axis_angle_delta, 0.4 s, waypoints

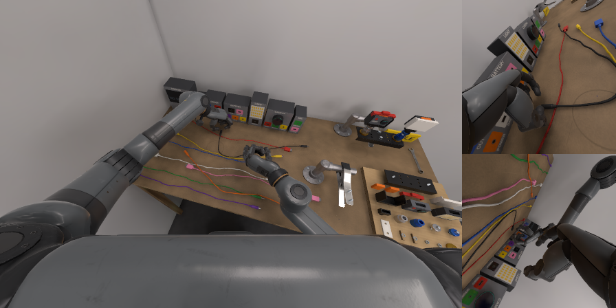R 445 -100 960, 98 -12 -18, 13 99 2, 29, tips 25 14 124, 27 84 125, 6 35 77, -12 33 68. L 643 46 841, -1 -6 -100, -36 93 -5, 11, tips 18 -27 107, 26 -66 109, 6 -44 75, -13 -40 66. Base. Head 0 58. Camera 119 0 1439, 53 0 -85, 0 -100 0

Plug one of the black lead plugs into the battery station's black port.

right position: 0.0 0.0 0.0; gripper: 2.9; thumb: -0.1 0.0 0.0; index: 0.0 0.0 0.0; middle: 0.0 0.0 0.0; ring: 0.0 0.0 0.0
left position: -0.1 0.1 -2.0; rotation: 0.00 0.02 1.00 2.2; gripper: 1.1; thumb: 0.0 0.0 0.0; index: 0.0 0.1 -0.1; middle: 0.0 0.0 0.0; ring: 0.0 0.0 0.0
